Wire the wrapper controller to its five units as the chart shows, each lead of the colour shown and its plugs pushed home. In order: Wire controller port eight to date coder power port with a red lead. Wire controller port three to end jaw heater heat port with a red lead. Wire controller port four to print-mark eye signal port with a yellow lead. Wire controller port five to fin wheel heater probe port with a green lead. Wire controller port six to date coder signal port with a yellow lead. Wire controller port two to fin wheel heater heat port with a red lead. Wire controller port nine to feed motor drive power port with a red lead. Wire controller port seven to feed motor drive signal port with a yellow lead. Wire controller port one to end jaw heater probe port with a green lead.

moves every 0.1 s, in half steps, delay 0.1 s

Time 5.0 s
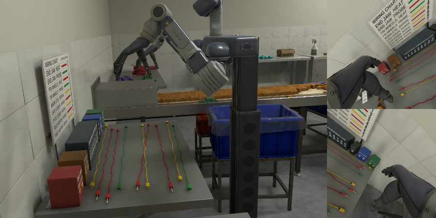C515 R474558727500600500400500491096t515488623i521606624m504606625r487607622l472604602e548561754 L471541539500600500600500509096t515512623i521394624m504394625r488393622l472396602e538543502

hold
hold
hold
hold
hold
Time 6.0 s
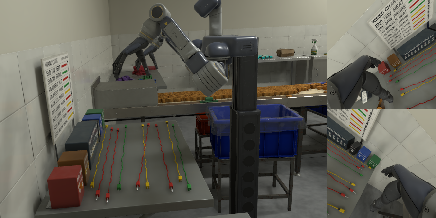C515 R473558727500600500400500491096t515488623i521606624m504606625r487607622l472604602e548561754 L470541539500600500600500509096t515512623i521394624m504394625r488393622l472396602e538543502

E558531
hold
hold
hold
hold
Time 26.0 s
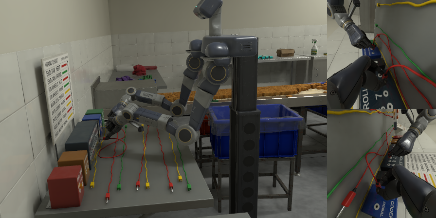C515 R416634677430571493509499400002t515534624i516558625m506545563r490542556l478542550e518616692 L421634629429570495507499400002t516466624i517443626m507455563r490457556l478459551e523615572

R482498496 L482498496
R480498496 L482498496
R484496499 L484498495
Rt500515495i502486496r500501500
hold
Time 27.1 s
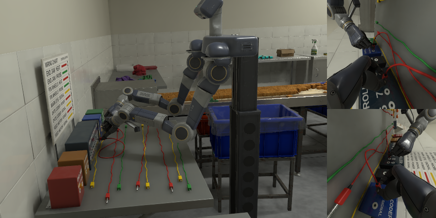C515 R412634677430571493509499400002t516534624i516558626m506545563r490543556l478542550e514614693 L417634629429570495506499400002t517466624i517443626m507455563r490457556l478459551e519613572

R494498501t504534483i507468482 L494498495t503466483i507534480
R492498501500498500500t504535483i507467482 L490498495t503466483m500500499
R486498501 L484498495500502500500l500500499
R478498500t503535483l501500500 L477498492
R472500501502496502500 L471498489500504502500
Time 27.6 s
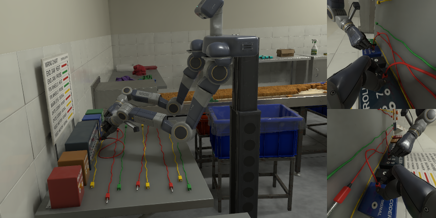C515 R411633677431572491511499401001t517535624i516557625m506545563r490543556l478542551e512613694 L416634629429570497504499400001t518465624i516443625m507455563r490457556l478459551e518612572

R466500503502488502500 L465498487502510502500
R464500501500498502500 L463500489502502502500
R472500495500516502500 L466500493500484504500
hold
R484498501500500504500 L487500493500498502500
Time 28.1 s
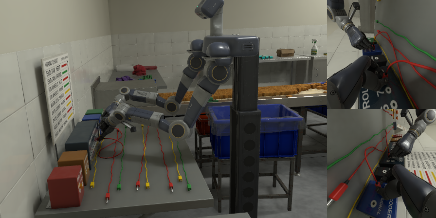C515 R408633677431572492510499401001t518535624i516557625m506545563r490543556l478542551e509611694 L413633629429570496505499400001t521466624i516444625m507455563r490457556l478459551e515610572

R484498503500494504500 L485500491500504502500
hold
hold
R490498501t501525489i505475488 L491500493t499474490i505524489
R498500500502502502500t500507498i501492498 L496498496t499492498i501507498
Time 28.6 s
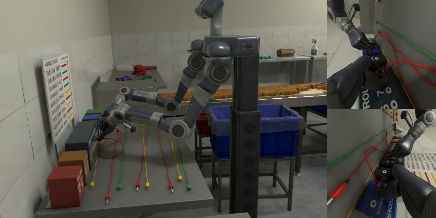C515 R408633677431572490514499401001t518535624i516557625m506545563r490543556l478542551e509611695 L413633628429570498502499400001t521466624i516444625m507455563r490457556l478459551e515610572

R500498500t500499500i500501500 L500498496t500501500i500499500
R502498500t500498500i500502500 L502498496t500502500i500498500
R502496500t500497500i500503500 L502496498t500503499i500498499
R506490501500502500500t500496500i500504500m500500501 L504490498t499504500i499496500m500500501
R518474502500504500500t498495500i499506500m500501504r500498504l500500503 L516474495500498500500t497504500i499494500m500500502r500500503l500501501
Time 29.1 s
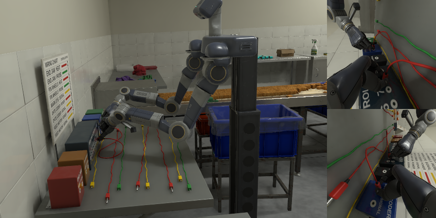C515 R408633677430571491513500401006t518532624i516561626m506545563r490543556l478542551e510612694 L413633628428570497503499400006t521469624i516440625m507455563r490457556l478459551e516611572

R528462503500510500500t498497500i499504500m500499504r500499504l501498505 L527460486500494500500t496502500m500501507r500502506l501502505
R528468505500520500500t498499500m500499507r500500505l501497504 L531468465500486500500t496501500m500501504r500501504l501501504
R526480506500526500500m500499504r500499505l500498504 L530484440500478500500m500501507r500502505l501501506
R520490506500528500500t499500500m500501504r500499505l500499504 L529492422502470500500t498500500m500500505r500502504
R518494506500528500500m500500502r500499503l500500502 L530494410502464500500m499500505l500500504
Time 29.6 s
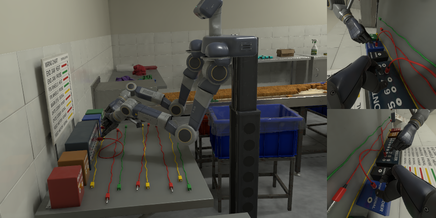C515 R414626679430571503496500400011t516528624i515566626m507544570r490541563l478539557e517615692 L420626618429570488516500401011t516472624i515434625m507457570r490459563l479461557e522615570

R520494506500530500500m500500502r500500502l501500502 L533494405500462500500r500500502l500500502
R519492508500534502500m500500502 L533494405498462500500
R519494508502536502500 L533494405500462500500m500500501
R519496508502536500500m500500502 L533494405500462498500
R517496508500536500500 L531496404500462498500
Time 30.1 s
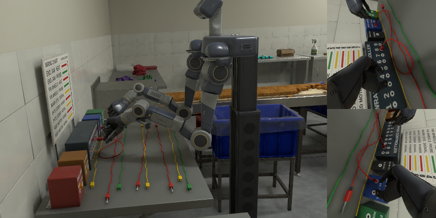C515 R419625682434571525465500406012t515528624i515566626m507544573r490540566l479539560e527619687 L428625591438570465550501413011t515472624i515434625m506457574r490460566l479461559e538620570

R515498507500538500500 L529498406500462500500
R513502507500538500500 L525500404498462500500
R511504509500536500500 L523502404498462500500
R509506509502536500500 L521506403500462500500
R507508507502536500500 L517510405500462500500
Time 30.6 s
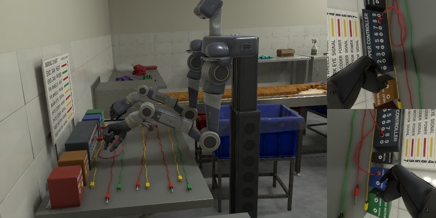C515 R423626685447571546434500424011t515528624i515566626m507544574r490540566l479539560e534621684 L436625563455570445578501437011t515472624i515434625m506457574r490460566l479461559e546622572

R505510509500536502500 L513514403500462500500
R505512509500536502500 L511514403500464500500
R503514508500536500500 L511514403500464500500
R499516510500538500500 L511516403498462500500
R499516510502538500500 L509518402498462500500
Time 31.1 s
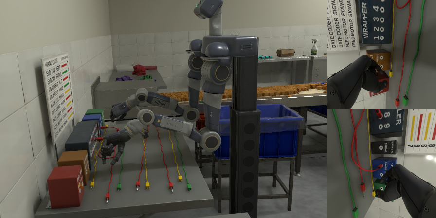C515 R425629688466571562412500452011t515528624i515566626m507544574r490540566l479539560e535621682 L440629535477571433595500469011t515472624i515434625m506457574r490460566l479461559e546622571

R499516510502536500500 L509516402500462500500
R499516510500536500500 L511516405500464500500
R499516510500534500500 L510514409500466500500
R499512508500528500500 L509510426500472500500
R499506506500520500500 L506506450500480500500
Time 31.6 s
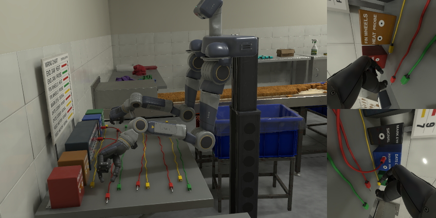C515 R425634691489570570401500484011t515528624i515566626m507544574r490540566l479539560e528620680 L443634509502571430600500503011t515472624i515434625m506457574r490460566l479461559e538620568

R502504504500510500500 L505504472498490500500
R502502504500504500500 L503500488498496500500
hold
hold
hold
hold
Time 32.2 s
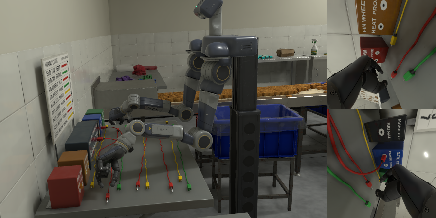C515 R424635692494570571400500491011t515528624i515566626m507544574r490540566l479539560e525619679 L443635503507571430599500510011t515472624i515434625m506457574r490460566l479461559e535619566

hold
L502500502
R502498502
L500498502
hold
L502498502
R502502500 L502502502
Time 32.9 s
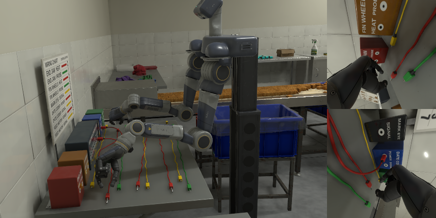C515 R424635692494570571400500491011t515528624i515566626m507544574r490540566l479539560e525619679 L443635503507571429599500510011t515472624i515434625m506457574r490460566l479461559e535619566

R504520500 L502518502
R504538500 L502536502502500502500
R502540502498500502500 L502538500
R500532502 L504532500
R502520500500500500500 L504520500
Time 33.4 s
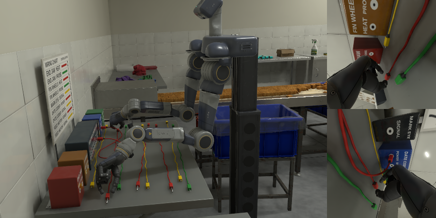C515 R425643692493571570400500491011t515528624i515566626m507544574r490540566l479539560e527620680 L443643504507571430599500510011t515472624i515434625m506457574r490460566l479461559e536620567

R502510500 L502510500
hold
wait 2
Ri500499499
Rt500504500i501494499 Lt500497500i500504500
Lt500496500i500505500
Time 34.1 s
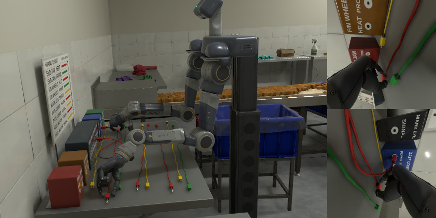C515 R424645692494571570400500491011t515528624i515565625m507544574r490540566l479539560e528620680 L443645503507571430599500510011t515472624i515434625m506457574r490460566l479461559e537620568

Rt500504500i500496500
Rt500504500i500497500 Lt500497500i501505500
Rt500504500i500497500 Lt500497500i501505500
Rt500499500i500498500 Li501505500
Rt500506498i501495498m500500499l500500499 Li500503499
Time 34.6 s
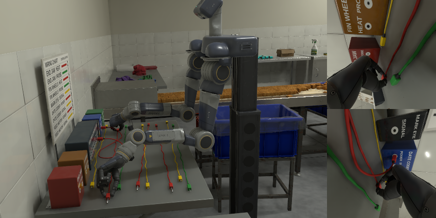C515 R424645692494571570400500491004t515533625i516560625m507544574r490540566l479539560e528620680 L443645503507571430599500510004t515467624i516441626m506457574r490460566l479461559e537620568

Rt501512496i502488496m500500497r500500497l500500497 Lt500492498i501509497m500500498r500500498l500500498
Rt502517495i503485495 Lt501486495i502514494m500500497r500500497l501500497
Rm500500497r500500497l501500497 Lt502485494i503514494m500500497
Rm500500497r500500497l501501497 Lt502484495i503515495m500500497r500500497l501499497
Rt501515495m500500497 Lm500500497r500500497
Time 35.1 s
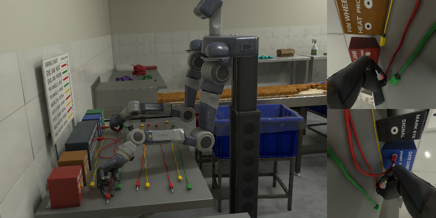C515 R424645692493571570400500491001t515535624i517558625m507544571r490540563l479539556e528620680 L443645503507571430599500510002t515466624i517443625m506456571r490460563l479461557e537620568

Rt501515495i501485494m500500497r500500497l500500498 Li502515494m500500497l500500498
Rm500500497r500500497l500500498 Lm500500497r500500497l500500498
hold
Rm500500497r500501498l500501498 Lm500500497r500499497l500499498
R502494500 L502494502
